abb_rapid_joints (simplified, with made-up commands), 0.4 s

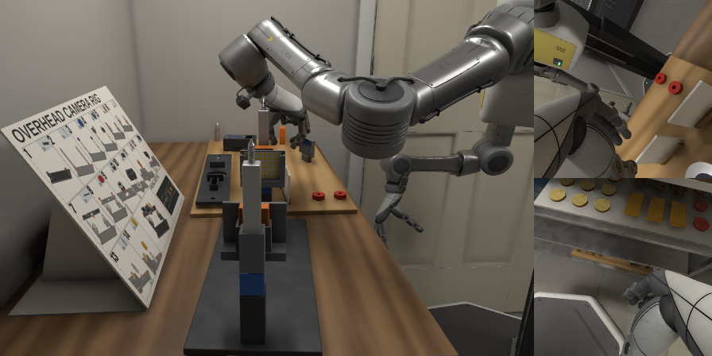R joints 2 14 -33 97 -155 86 -162, 300 -20 556, -62 1 -78, 73 36 -58, 104, tips 9 -10 133, 25 112 135, 7 113 135, -11 113 131. L joints 26 68 -9 108 120 -99 -112, 509 366 926, 31 -35 -88, 80 60 5, 29, tips 15 -28 134, 26 -74 135, 7 -74 135, -11 -43 72. Torso joints 671. Base. Camera 7 1220 1177, 51 -79 -33, -84 -54 0
T_ROB_R: MoveAbsJ [2.1,13.7,-33.4,97.4,-154.8,86.4,-161.9], v10, fine, tool0;
T_ROB_R: g_MoveTo 103.7;
T_ROB_R: Set_thumb [8.8,-10.0,133.1];
T_ROB_R: Set_index [24.9,112.3,134.9];
T_ROB_R: Set_middle [6.5,112.7,135.3];
T_ROB_R: Set_ring [-11.4,113.1,131.3];
T_ROB_L: MoveAbsJ [25.9,68.3,-9.2,108.0,119.6,-99.0,-112.4], v10, fine, tool0;
T_ROB_L: g_MoveTo 29.5;
T_ROB_L: Set_thumb [14.9,-28.0,134.0];
T_ROB_L: Set_index [25.7,-73.8,135.3];
T_ROB_L: Set_middle [7.0,-73.5,135.0];
T_ROB_L: Set_ring [-10.8,-43.4,71.7];
Set_torso [670.8];
Set_base [0.0,0.0,0.0];

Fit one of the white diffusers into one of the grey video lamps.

T_ROB_R: Set_thumb [8.8,-9.9,133.1];
T_ROB_R: Set_index [24.9,112.2,134.9];
T_ROB_R: Set_ring [-11.4,113.0,131.4];
T_ROB_L: MoveAbsJ [25.3,67.7,-9.6,107.7,118.7,-99.0,-113.4], v30, fine, tool0;
T_ROB_L: g_MoveTo 26.9;
T_ROB_L: Set_thumb [14.9,-30.0,134.0];
T_ROB_L: Set_index [25.7,-71.8,135.3];
T_ROB_L: Set_middle [7.0,-71.5,135.0];
T_ROB_L: Set_ring [-10.5,-43.4,72.1];
